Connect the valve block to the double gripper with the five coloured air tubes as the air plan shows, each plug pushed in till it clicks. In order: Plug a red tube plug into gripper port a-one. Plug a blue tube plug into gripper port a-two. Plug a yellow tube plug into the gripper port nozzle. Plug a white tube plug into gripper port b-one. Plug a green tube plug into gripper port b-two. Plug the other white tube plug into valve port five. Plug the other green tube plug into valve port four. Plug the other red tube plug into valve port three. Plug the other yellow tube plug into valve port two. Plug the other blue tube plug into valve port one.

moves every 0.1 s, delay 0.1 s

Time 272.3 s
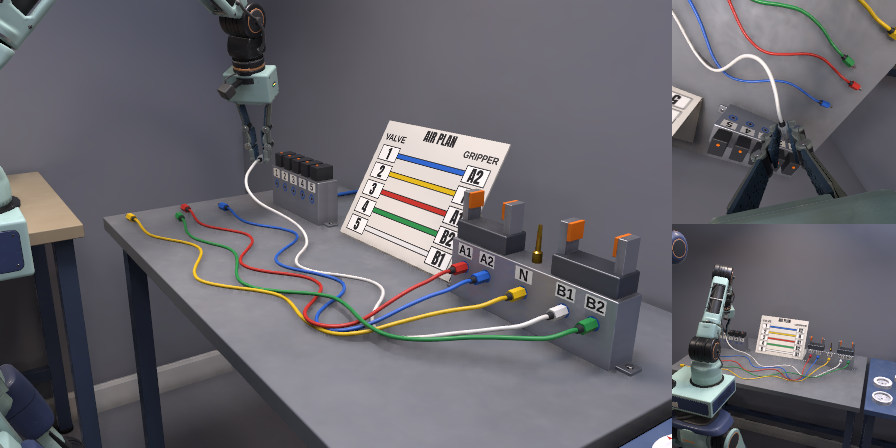C518 R461567581508597525405500530016e412457500

R512501481500518499500
R513505482499518499500
R513509485499518500500
R512516487500519500500
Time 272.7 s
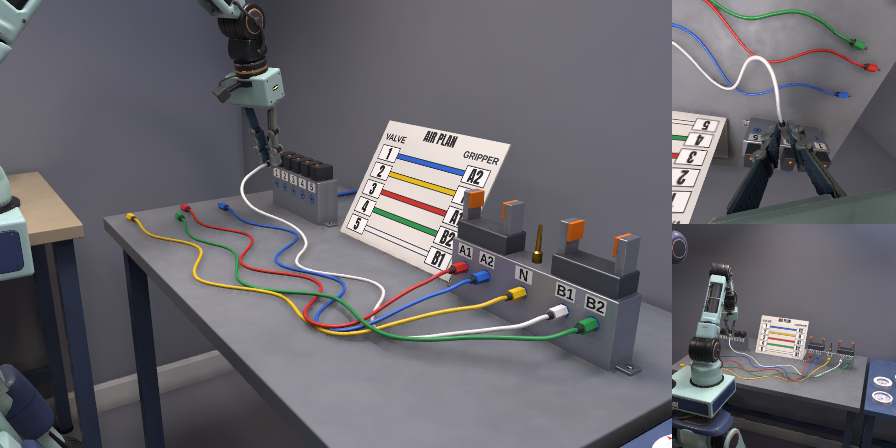C518 R466569573515596522417500555016e410455500

R512520488500519499500
R511524491500518499500
R511526493500518500500
R513527496499516500500
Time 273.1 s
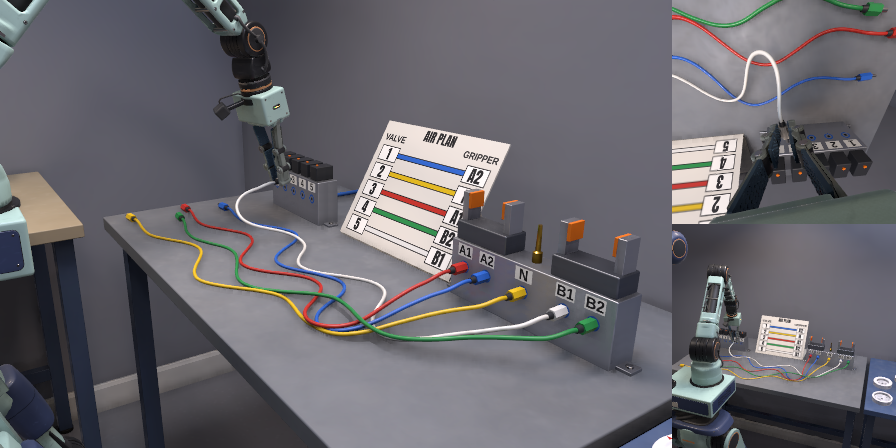C518 R471579569520596517435500576016e410458505

R515524500500513499500
R513518503500507499500
R510510504500503500500
R505504502
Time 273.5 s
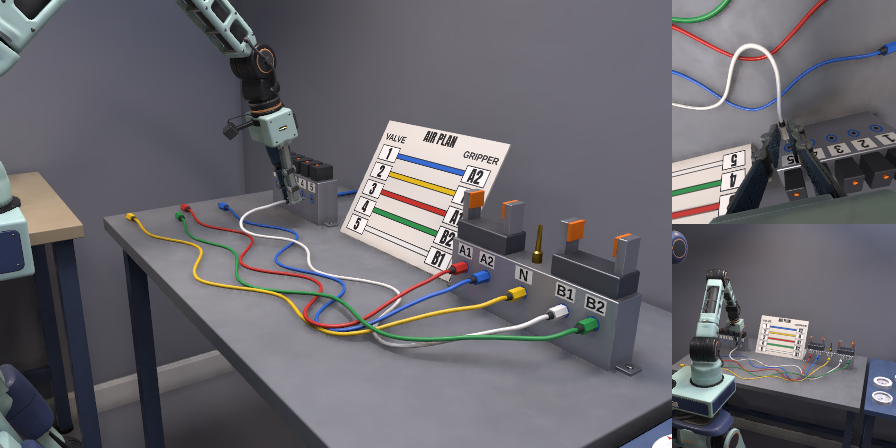C518 R476587570522596514445500584016e412465511

hold
hold
hold
R503499502500501500500
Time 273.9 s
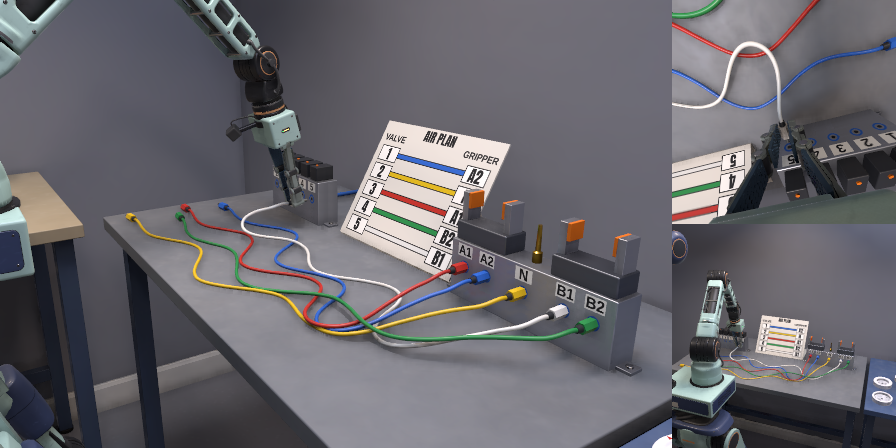C518 R477587570522596514445500584016e413465511

R505499503
R505499503500501500500
R505500503
R507500504
